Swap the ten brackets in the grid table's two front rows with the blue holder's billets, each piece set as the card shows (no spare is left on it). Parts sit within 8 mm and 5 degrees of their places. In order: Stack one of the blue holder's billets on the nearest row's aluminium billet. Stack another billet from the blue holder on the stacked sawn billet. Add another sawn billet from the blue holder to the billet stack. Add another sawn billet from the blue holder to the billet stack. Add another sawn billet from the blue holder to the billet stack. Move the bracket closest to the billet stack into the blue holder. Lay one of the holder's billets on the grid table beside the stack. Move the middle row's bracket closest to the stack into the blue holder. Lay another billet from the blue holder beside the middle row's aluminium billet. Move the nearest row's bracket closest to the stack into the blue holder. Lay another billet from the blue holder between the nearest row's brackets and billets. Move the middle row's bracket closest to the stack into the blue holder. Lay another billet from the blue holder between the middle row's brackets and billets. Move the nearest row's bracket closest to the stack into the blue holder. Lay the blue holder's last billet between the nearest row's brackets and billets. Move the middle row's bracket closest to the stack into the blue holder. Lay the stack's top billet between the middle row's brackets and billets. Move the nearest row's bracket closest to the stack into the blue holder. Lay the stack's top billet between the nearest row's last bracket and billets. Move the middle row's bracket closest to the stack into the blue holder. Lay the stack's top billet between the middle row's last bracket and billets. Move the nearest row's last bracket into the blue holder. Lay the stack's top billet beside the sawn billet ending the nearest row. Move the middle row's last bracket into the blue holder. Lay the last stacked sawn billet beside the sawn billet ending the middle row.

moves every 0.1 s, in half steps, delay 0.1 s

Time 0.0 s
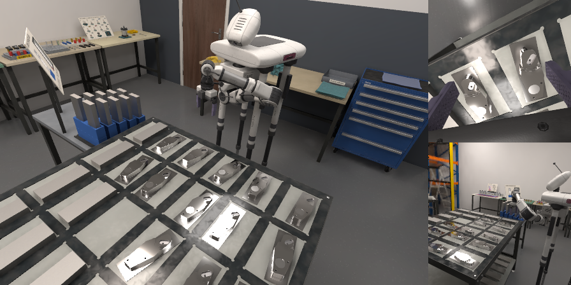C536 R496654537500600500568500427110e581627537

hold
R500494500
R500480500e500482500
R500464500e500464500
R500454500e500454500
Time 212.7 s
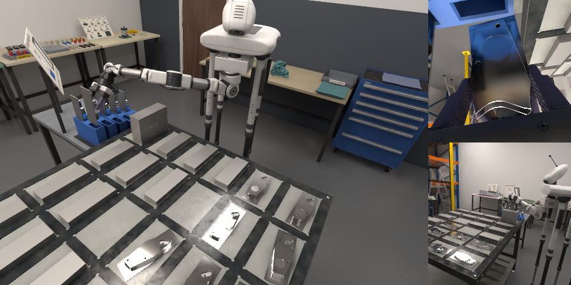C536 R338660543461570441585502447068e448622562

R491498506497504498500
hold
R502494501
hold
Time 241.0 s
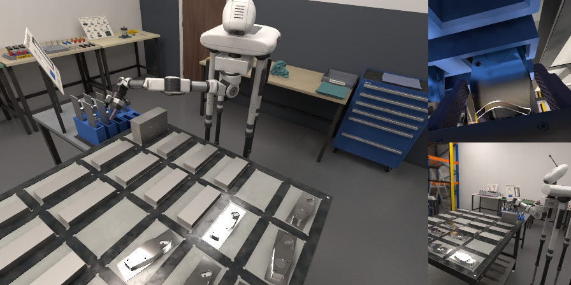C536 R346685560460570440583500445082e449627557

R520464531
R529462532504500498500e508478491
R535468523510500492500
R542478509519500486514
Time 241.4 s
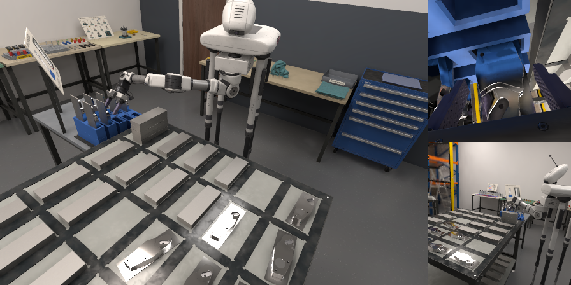C536 R352678566462573443583500444082e451623555

R548480501527500482500
R554482495529498479500
R553484493529500479500
R553486490532500478500
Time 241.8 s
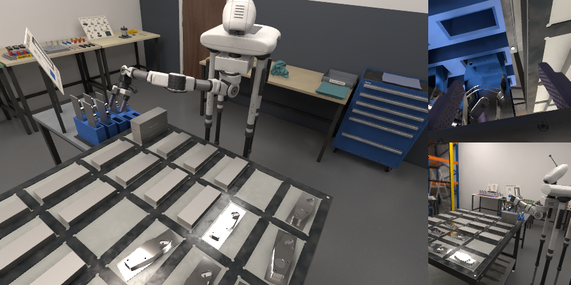C536 R363674566473587459583500444096e457620547

R552486487532500478500
R552486487532500478500
R552486487532498478500
R551486486532498478500
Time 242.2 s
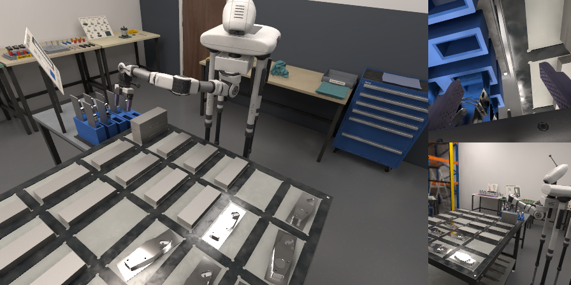C536 R375671564487597481583500444096e464621538

R551486486529500479500
R552486487529500479500
R552484487532500478500
R552484484532500478500
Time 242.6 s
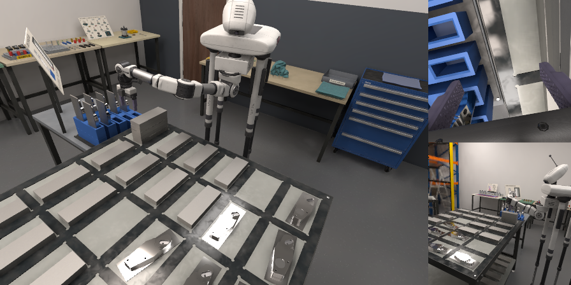C536 R386668561503600504583500444096e469623532

R552486484531500480500
R552484487529500479500e523504480
R552484487530500477500e523494484
R552484484530500477500e522490486
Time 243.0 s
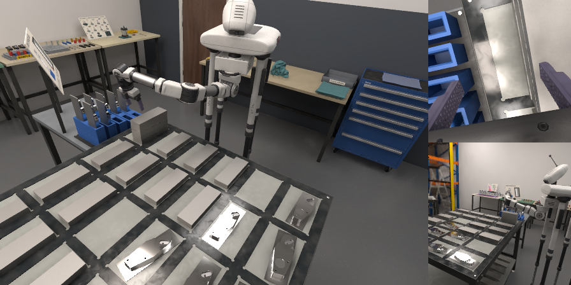C536 R397665558518595527583500444096e474625527

R552484484531500480500e524494482
R552484484531500480500e524498482
R552484484529500479500e522496486
R546486485528500480500e519494489
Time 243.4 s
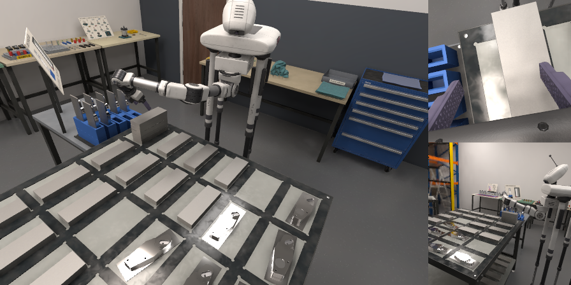C536 R409661555531583547583501444096e480623524

R539488488523500484500e517496490
R528490490518500488500
R518492495511500491500
R509496497506500494500
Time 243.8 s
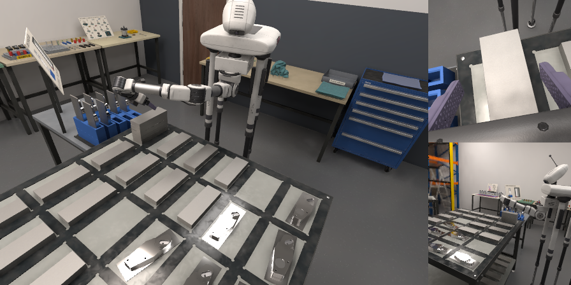C536 R415659553538572558583501445096e482624522

hold
hold
hold
R500518500
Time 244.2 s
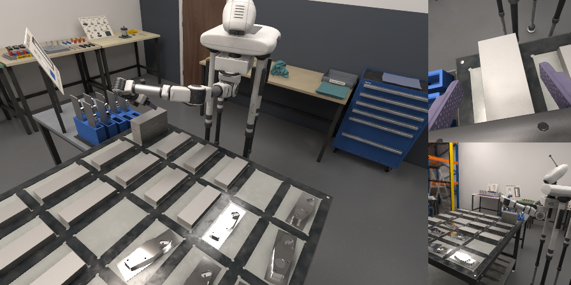C536 R416659553538571559583501445096e482624521

R500538500
R500560500
R500570500
R500562500
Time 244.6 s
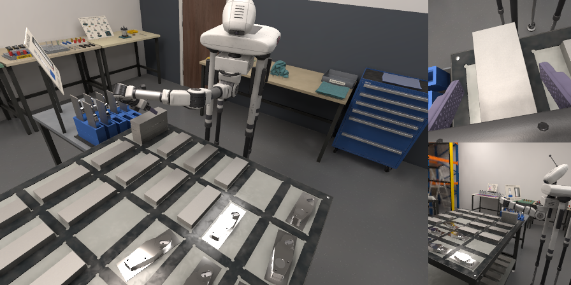C536 R416670553539571559583500445096e483631520

R500544500
R500524500
Re500498500
hold
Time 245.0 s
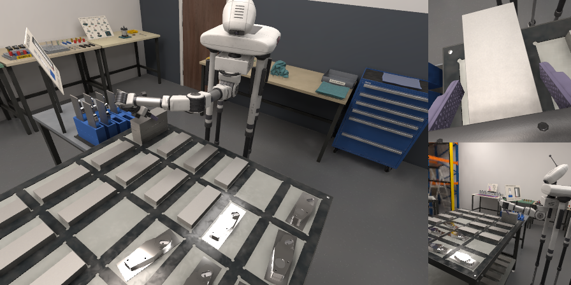C536 R415677553539571559583501445096e483633520

R500498500500500500460
R500500500500500500460
R500500500500500500460
R500500500500500500460
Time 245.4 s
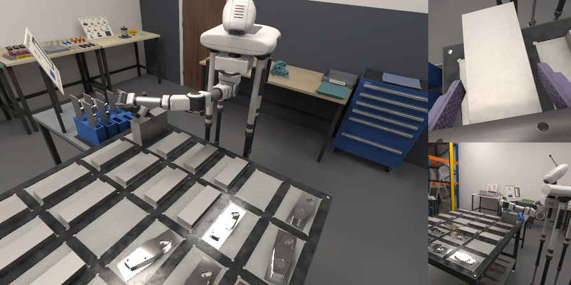C536 R415676553539571559583500445078e483633520

R500500500500500500460
R500500500500500500490
R500498500500500500490
R500484500500500500490
R500468500
R500448500
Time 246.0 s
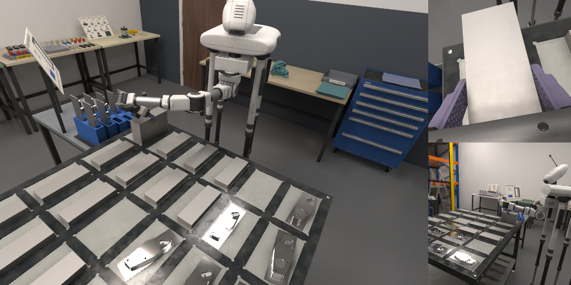C536 R415675553539571559583500445075e483632520

R498436499
R498454499
R500480500
hold
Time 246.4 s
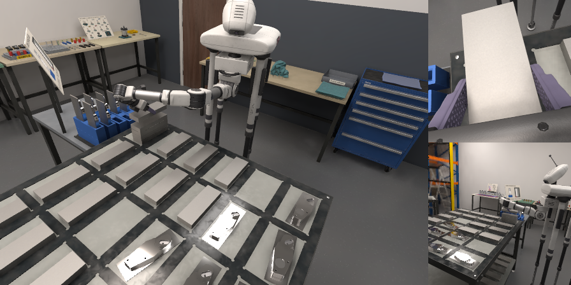C536 R415666553538572558583500445075e483629520

hold
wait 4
R502492501
hold
hold
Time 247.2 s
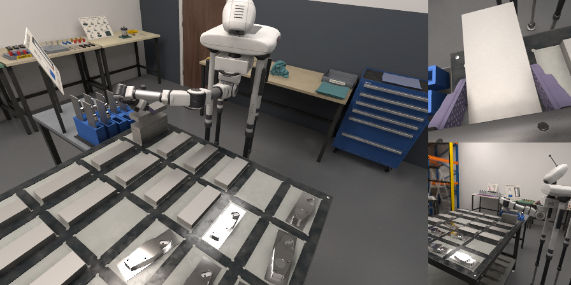C536 R415666553538571559583500445075e483628520

hold
R506494494501496498500
R514496490501492498500
R526498483502484501500e547492476
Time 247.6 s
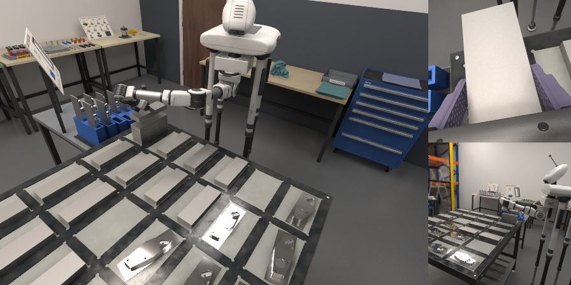C536 R417667552537571560585500447075e485629519

R538498475502478501500e567492468
R552500465501470498500e588496463
R558502460501464498500e604494464
R562502458500462500500e611494468
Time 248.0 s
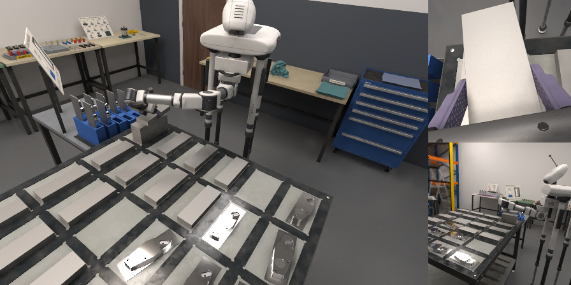C536 R427669546523571566594501467075e503627511

R562502458500464500500e612496477
R562502458501464498500e611496486
R562502455503462499500e611496493
R562502455503462499500e611496500
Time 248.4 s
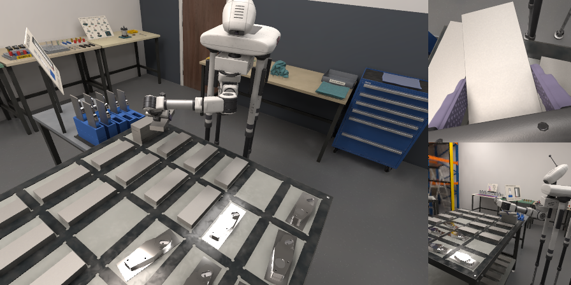C536 R440671537503571570600501495075e528627508

R563504456501462498500e606496507
R563504456500464500500e602496513
R562504455500464500500e602496521
R562504455500462500500e600498527
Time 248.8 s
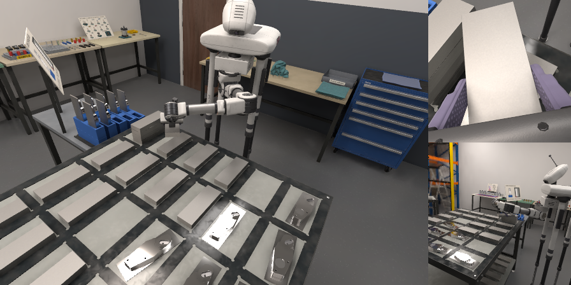C536 R454673527483571568597501524075e551626511

R563504453503462499500e592496531
R563504453503464499500
R563504453500464500500
R565504454500464500500
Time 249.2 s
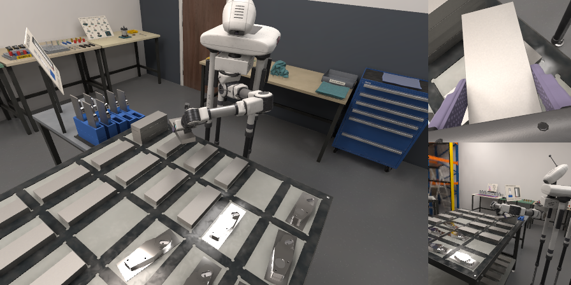C536 R468676517464571560586500551075e570626518

R565504454502464501500
R563504453502462501500e570494550
R563504453500462500500
R563504453500464500500
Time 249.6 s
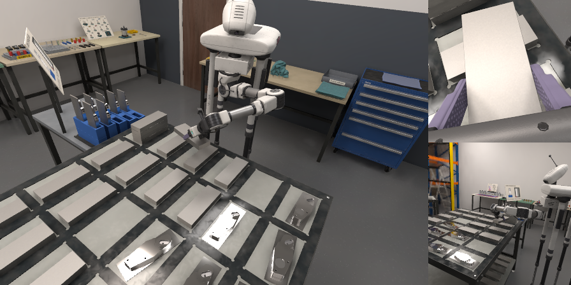C536 R482678507449571548568500573075e586625529

R566504453500464500500
R566506453502462501500
R566504453502462501500
R566504453500464500500e538494547
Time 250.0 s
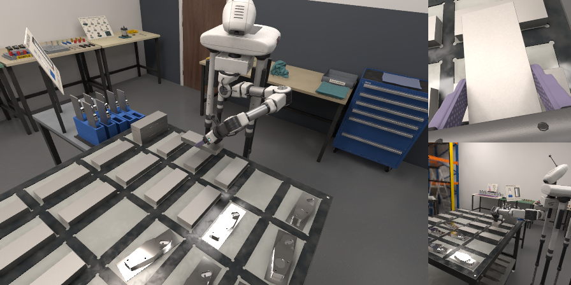C536 R496680497437571531545500589075e597626540

R567506451500464500500e535492548
R567506451500462500500e532498546
R567504451500462500500e531498547
R567504451499462502500e526494544
